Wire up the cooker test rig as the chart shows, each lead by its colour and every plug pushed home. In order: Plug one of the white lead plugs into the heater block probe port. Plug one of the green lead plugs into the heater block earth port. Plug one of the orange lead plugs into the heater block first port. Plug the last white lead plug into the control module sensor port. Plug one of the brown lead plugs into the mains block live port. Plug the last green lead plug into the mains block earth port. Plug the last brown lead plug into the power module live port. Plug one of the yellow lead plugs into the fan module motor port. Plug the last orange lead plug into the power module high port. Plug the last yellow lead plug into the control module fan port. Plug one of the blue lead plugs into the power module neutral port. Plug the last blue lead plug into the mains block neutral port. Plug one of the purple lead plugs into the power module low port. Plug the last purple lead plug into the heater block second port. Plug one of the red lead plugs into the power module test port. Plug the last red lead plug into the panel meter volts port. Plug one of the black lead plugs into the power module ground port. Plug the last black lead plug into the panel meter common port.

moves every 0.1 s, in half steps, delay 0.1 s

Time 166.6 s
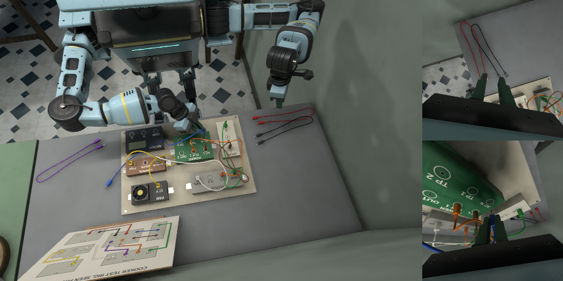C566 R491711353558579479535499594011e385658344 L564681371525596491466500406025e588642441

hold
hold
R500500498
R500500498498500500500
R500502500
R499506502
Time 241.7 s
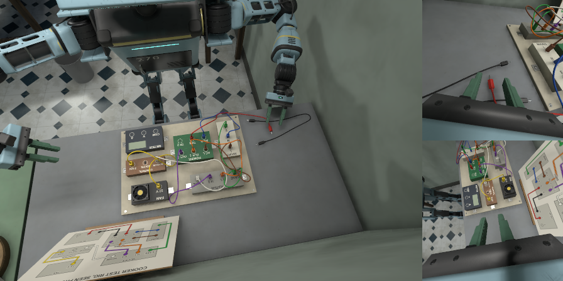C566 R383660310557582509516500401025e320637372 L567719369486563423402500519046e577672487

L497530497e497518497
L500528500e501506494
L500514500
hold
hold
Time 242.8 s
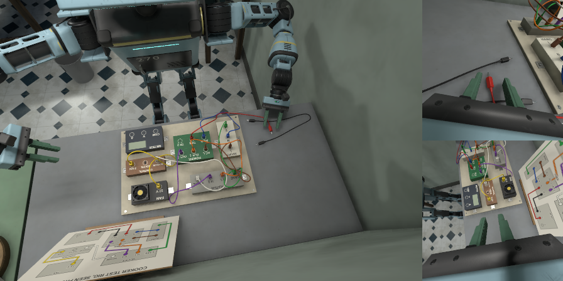C566 R383660310557582509516500401025e320637372 L566726368486562423402500518046e576677485

L498508500500500502500
L500508502
hold
hold
L500500500500500500503
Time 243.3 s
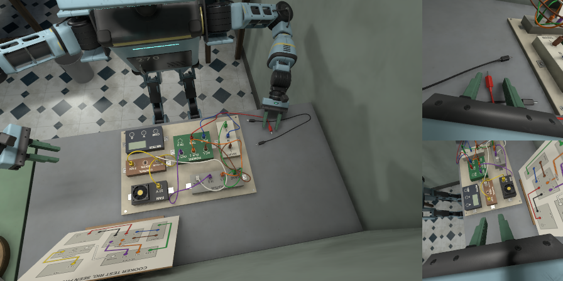C566 R383660310557582509516500401025e320637372 L565727368485562423402500518046e576677485

L498502500500504500500
L496506501500512500500e518468488
L498510500500512498500e523458482
L498510500498508499500e516468482
L500510500498506500500e511478487
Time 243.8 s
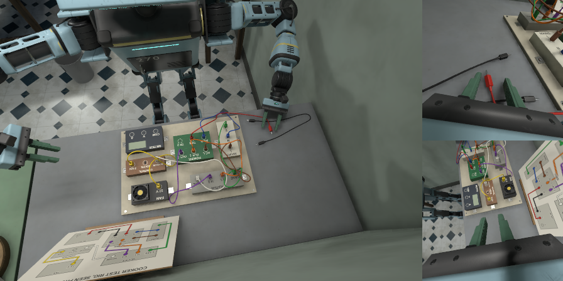C566 R383660310557582509516500401025e320637372 L565729368480561424403500525049e579670482

L500510500e509484487
L500510500e508486490
L500500500e500500500
Le497508503
hold
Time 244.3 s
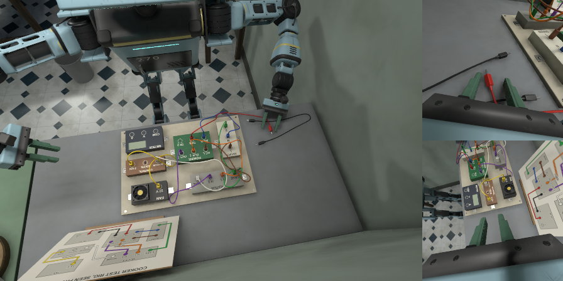C566 R383660310557582509516500401025e320637372 L565729368479561424404500527049e580668482

hold
hold
hold
L500500500500500500460
L500500500500500500460
L500500500500500500460e505488495
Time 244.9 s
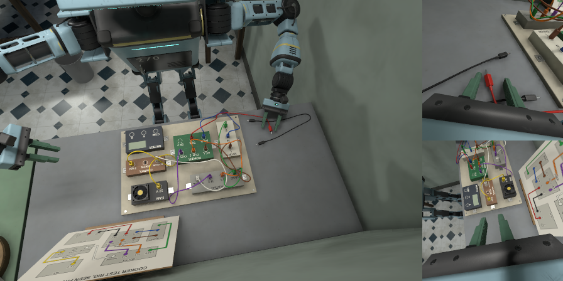C566 R383660310557582509516500401025e320637372 L565729368479561424404500527034e580668482

hold
hold
hold
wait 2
L500496500
L500482500e501490504
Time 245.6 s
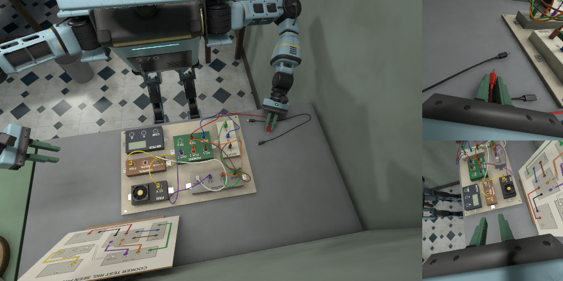C566 R383660310557582509516500401025e320637372 L565729368479561424404500527015e581667481

L500466500e501482506
L498452500e498482511
L500446498
L500464500
hold
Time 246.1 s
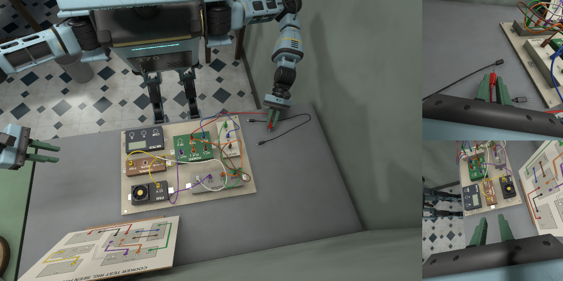C566 R383660310557582509516500401025e320637372 L565719368479561424404500527015e580664484

hold
L500500498
L496496499502502500500
L475480498507516496500
L451460499513536495500
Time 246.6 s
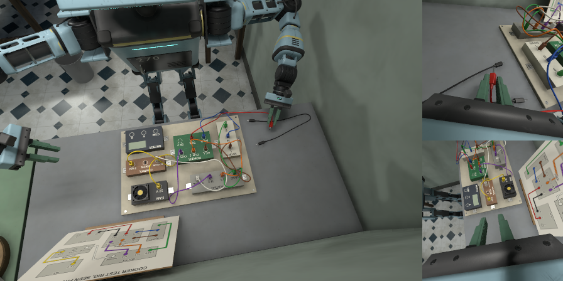C566 R383660310557582509516500401025e320637372 L564718368478562425404500529015e581663483

L432444500519552491500
L420436503522564489500
L418436503523570484500
L421442504520570481500
L420450503518570479500
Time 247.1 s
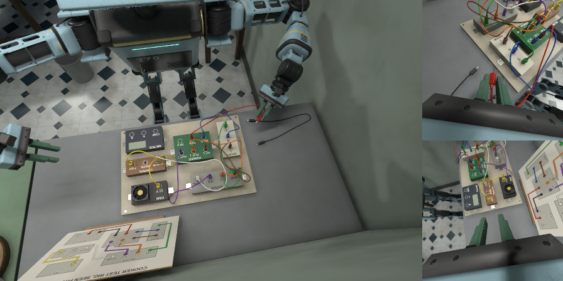C566 R383660310557582509516500401025e320637372 L545702368454577456432501574015e587655465

L420460503515570478500
L422472502510568475500e503448384
Re500498502 L424480502506568474500e493440384
L424488500504568474500
L426496499502568473500
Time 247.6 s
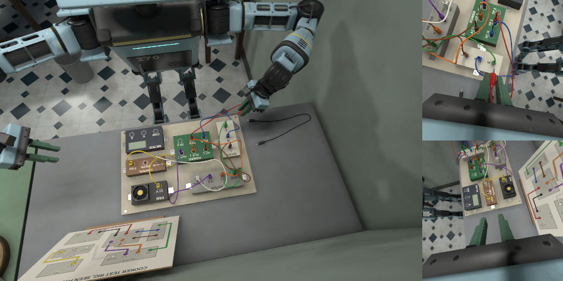C566 R383660310557582509516500401025e320637372 L524694369458591495490501600015e587641434

L428500499498568474500
L429500496494568475500e452452392
L429500494490568476500e443452398
L428500492486568477500e436456406
L428502490485568479500
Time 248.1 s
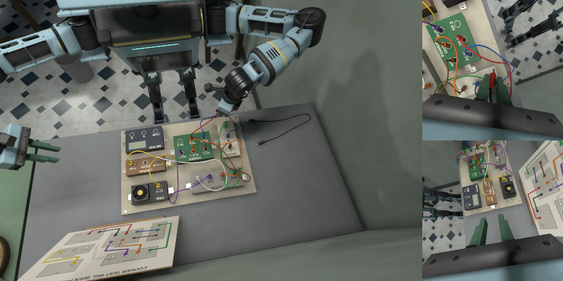C566 R383660310557582509516500401025e320637372 L504694369484598509552500585015e574629405

L429500488481568482500
L427500489478568485500
L425498487476568487500e428474441
L423498486475568490500e426476448
L421498486473568492500e432478457
